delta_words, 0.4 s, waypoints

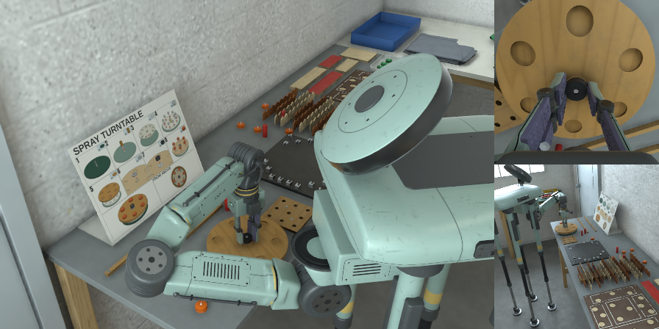R -9 926 1027, 0 100 0, -86 0 -50, 28. Base. Camera 992, 0 56 83, 100 1 0

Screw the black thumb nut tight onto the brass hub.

R left 1 cw 49 close 27 B500500500
